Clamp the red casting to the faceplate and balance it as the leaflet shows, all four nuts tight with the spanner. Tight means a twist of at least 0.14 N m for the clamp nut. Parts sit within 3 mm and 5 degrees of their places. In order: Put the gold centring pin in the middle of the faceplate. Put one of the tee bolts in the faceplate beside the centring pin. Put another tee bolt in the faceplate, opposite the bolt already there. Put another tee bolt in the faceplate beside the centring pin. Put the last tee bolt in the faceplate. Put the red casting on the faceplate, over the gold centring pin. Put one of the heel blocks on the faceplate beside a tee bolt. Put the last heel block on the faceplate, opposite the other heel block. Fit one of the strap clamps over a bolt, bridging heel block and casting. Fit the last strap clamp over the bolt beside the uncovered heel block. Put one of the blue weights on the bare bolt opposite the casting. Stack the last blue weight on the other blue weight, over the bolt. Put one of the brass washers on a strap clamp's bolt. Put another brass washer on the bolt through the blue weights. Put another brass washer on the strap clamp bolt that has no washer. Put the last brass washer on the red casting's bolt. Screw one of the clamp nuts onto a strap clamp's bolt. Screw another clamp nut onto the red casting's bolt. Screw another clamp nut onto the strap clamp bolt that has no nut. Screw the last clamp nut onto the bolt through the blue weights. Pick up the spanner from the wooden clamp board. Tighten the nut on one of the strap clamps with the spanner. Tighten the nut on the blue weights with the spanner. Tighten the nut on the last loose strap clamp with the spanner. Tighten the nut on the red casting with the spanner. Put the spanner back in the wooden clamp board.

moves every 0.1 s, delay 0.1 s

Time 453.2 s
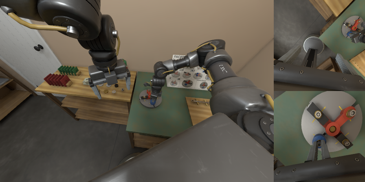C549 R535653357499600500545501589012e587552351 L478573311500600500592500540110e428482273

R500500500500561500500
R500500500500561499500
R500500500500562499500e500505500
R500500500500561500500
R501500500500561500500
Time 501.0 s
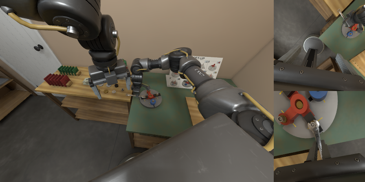C549 R502654370501600503481503402013e556561355 L478573311500600500592500540110e428482273

R502499507501515500500
R502499505501511500500
hold
hold
R500500500
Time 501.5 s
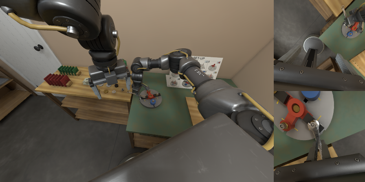C549 R503654372501600503463504407013e556562355 L478573311500600500592500540110e428482273

hold
R500500500500501500500
hold
hold
R501499503501508500500
R503499507501516500500e499495500
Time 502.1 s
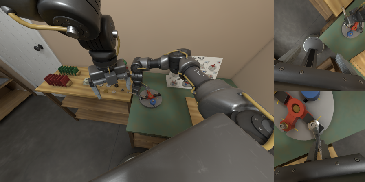C549 R503654372501600503462503407013e556562355 L478573311500600500592500540110e428482273

R505499509500520500500e497492501
R505499508500519500500e498494501
R504500506500515500500e498499501
R503500504500511500500
R502500502
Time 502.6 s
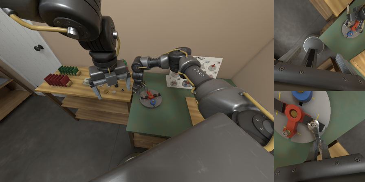C549 R505654376502600503439503421013e556561355 L478573311500600500592500540110e428483274

R501499501500503500500
hold
hold
hold
R499500498500498500500
R498499497500495500500
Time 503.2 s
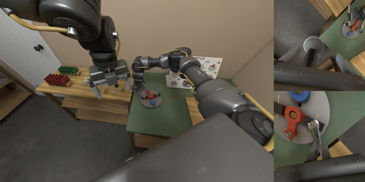C549 R505654377502600503435503424013e556561355 L478573311500600500592500540110e428483274

R498498497500495499500
R499495498
R500490499500499500500
R500485501e500486502
R502479507500497500500e499478502
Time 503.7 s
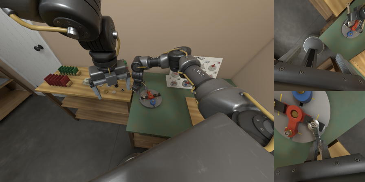C549 R505653376502600503440504420013e556560355 L478573311500600500592500540110e428483274

R504477517500494500500e499478501
R508485531500490500500e496485501
R511497541500487500500
R510511534500489500500
R506519521500493500500
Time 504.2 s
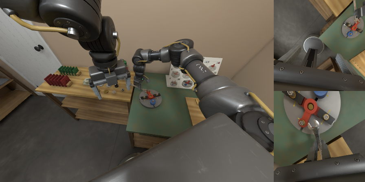C549 R508646387502600503450503414013e554552355 L478573311500600500592500540110e428483274

R502519508
R500514501
R499509499
R500508499
hold
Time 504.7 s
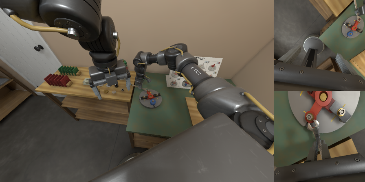C549 R509653392502600503455503411013e550557355 L478573311500600500592500540110e428483274

hold
hold
R500499500
hold
R501499500
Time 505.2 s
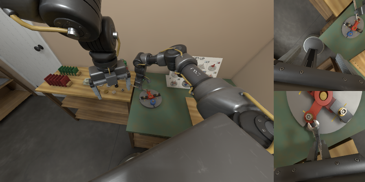C549 R509654392502600503455503411013e550558355 L478573311500600500592500540110e428483274

R503499500500501500500
R504499500500502500500
R504499499
R503499499
hold
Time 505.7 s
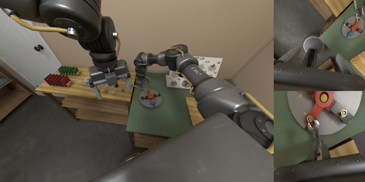C549 R511654392502600503454503411013e551558355 L478573311500600500592500540110e428483274

R501499501500501500500
R501499502501503500500
R502500504501505500500
R503500505500507500500
R504500505500509500500
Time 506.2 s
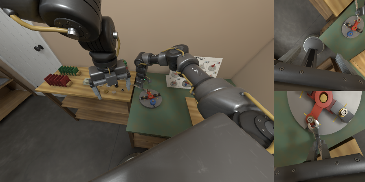C549 R512654393502600503449504414013e552558355 L478573311500600500592500540110e428483274

R504500505500509500500
R505500505500509500500
R505500503501507500500
R505500501501504500500
R505500499
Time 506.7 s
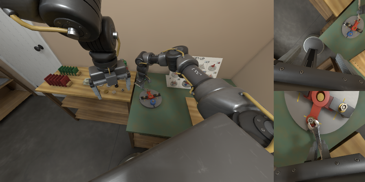C549 R514654395502600503437504423013e552559355 L478573311500600500592500540110e428483274

R505499498
R505499497
R504499498
hold
hold
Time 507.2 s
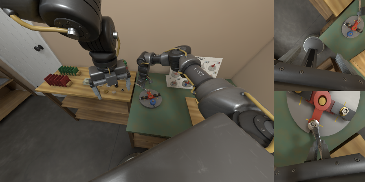C549 R516654394502600503437504423013e555559355 L478573311500600500592500540110e428483274

hold
R503500502500507500500
R505500505500515500500
R507500507500519500500
R507500507500519500500
R508500506501519500500
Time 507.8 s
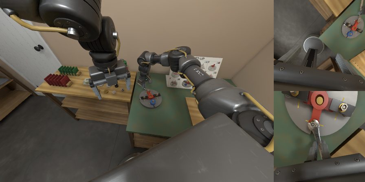C549 R517654395503600502425503434013e555560355 L478573311500600500592500540110e428483274

R508499506501520500500
R509500505501520500500
R509500505500520499500
R509500504500519499500e500500499
R509499503501519499500
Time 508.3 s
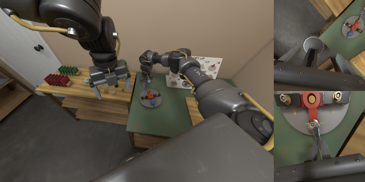C549 R521654398503600501409503459013e556562355 L478573311500600500592500540110e428483274

R510499503501520500500
R510499502501521500500
R510499501500520500500
R510499501500519499500
R508500500500516499500
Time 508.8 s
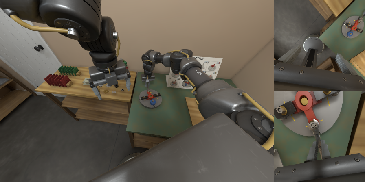C549 R526654400503600501400503493013e558563354 L478573311500600500592500540110e428483274

R506500500500512499500
R503500500500507499500
hold
hold
R499499500500498499500
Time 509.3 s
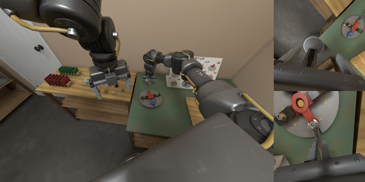C549 R529654400504600500400504509013e560564354 L478573311500600500592500540110e428483274

R497499500500495499500
R497498500500495500500
R498495500
R499491499
R501486499500499500500e505486501
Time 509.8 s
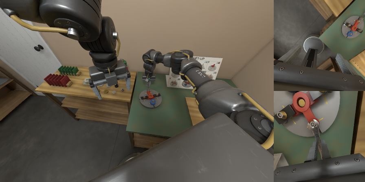C549 R528654400504600500400504504013e559563354 L478573311500600500592500540110e428483274

R507480497500497500500e514476501
R516476494500493500500e524471502
R532483488500488500500e542478498
R546492483499484500500e553487494
R554499481499481500500e558492490
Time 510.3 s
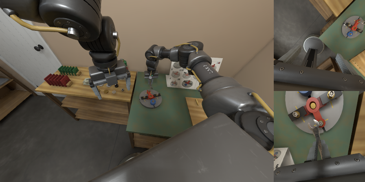C549 R534645398504600501400504495013e569553355 L478573311500600500592500540110e429483274

R556500480499480501500e558492486 Le500499501
R554499480500480501500
R553499480500480500500
R554500480500480499500
R554499481500480500500
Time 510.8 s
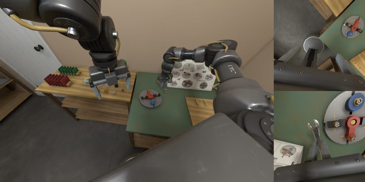C549 R561645388503600502408503462013e597550347 L478573311500600500592500540110e428483274

R555500481500481500500
R555500480500480500500
R555500480500480500500
R554499480500480499500
R554499480500480499500
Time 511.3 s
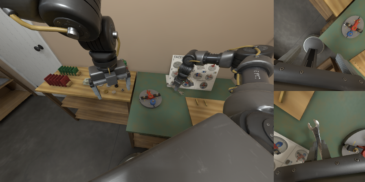C549 R585645379502600503423503436013e620549333 L478573311500600500592500540110e428483274

R554499480500480500500
R555500480500480500500
R554500481500480500500
R554500480500480499500
R553500481500481499500
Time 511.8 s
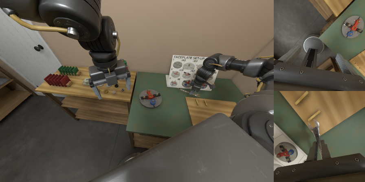C549 R615645369501600503453504412013e636551315 L478573311500600500592500540110e428483274

R552505481500482499500
R550513482500484500500
R540525485500487500500
R528534490500491500500
R514532495500495499500
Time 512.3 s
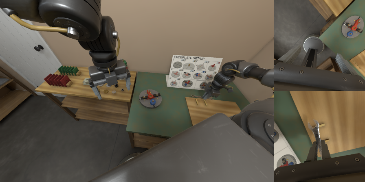C549 R640650360500600503480503402013e644554303 L478573311500600500592500540110e428483274

R505524498
R500512500
R500504499
R500500499
hold
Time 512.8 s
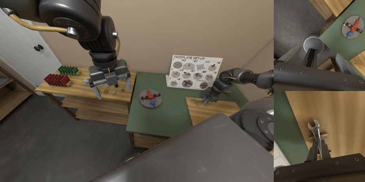C549 R644660358501600503484503401013e642555305 L478573311500600500592500540110e428483274

hold
hold
R499501500
R499503500
R500503500
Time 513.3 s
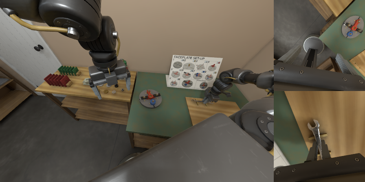C549 R643661358501600503484503401013e642555306 L478573311500600500592500540110e428483274

R500503500
R500503500
hold
R499501500
R499501500500499500513
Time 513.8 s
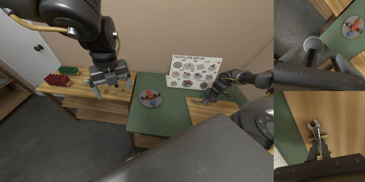C549 R644662358501600503484503401013e641556306 L478573311500600500592500540110e428483274

hold
R500500500500500500500
hold
hold
hold
hold
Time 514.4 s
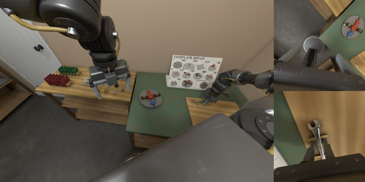C549 R643663358500600503484503401026e641556307 L478573311500600500592500540110e428483274

hold
R500490500
R500478500
R499467499
R498463497
R496459494
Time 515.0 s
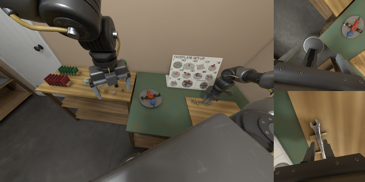C549 R643655358500600504484504401026e643555303 L478573311500600500592500540110e428483274

R493456491
R489455487
R486457485e508495482
R487465486e506488486
R491475489e503484492 Le500500501
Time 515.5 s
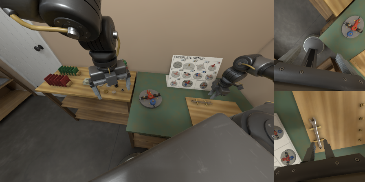C549 R639634354501600504484504401026e648553293 L478573311500600500592500540110e428483274

R495488494e502488496
R498496498
hold
hold
hold
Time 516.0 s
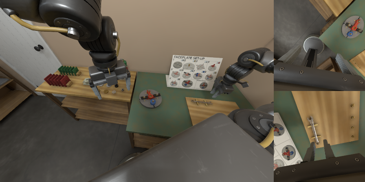C549 R637628351501600504484504401026e649549291 L478573311500600500592500540110e428483274

hold
hold
hold
hold
hold
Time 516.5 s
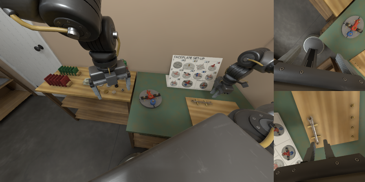C549 R637628351501600503484504401026e649549291 L478573311500600500592500540110e428483274

hold
hold
hold
hold
hold
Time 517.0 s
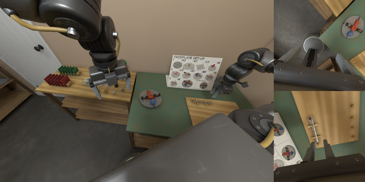C549 R637628351501600503484503401026e649549291 L478573311500600500592500540110e428483274

done
